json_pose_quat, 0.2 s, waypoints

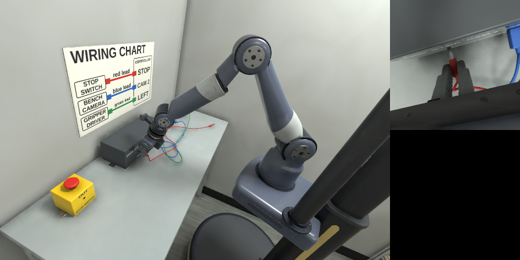R 529 300 53, 32 11 -94, 32 -95 0, 12. Base. Camera 62 679 576, 46 -72 -53, -76 -62 18
{"arm": {"position": [0.529, 0.300, 0.053], "rotation": [0.029, -0.972, -0.162, -0.170], "gripper": 0.012}, "base": [0.000, 0.000, 0.000]}

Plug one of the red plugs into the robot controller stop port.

{"arm": {"position": [0.541, 0.304, 0.054], "rotation": [0.029, -0.972, -0.161, -0.171], "gripper": 0.000}}
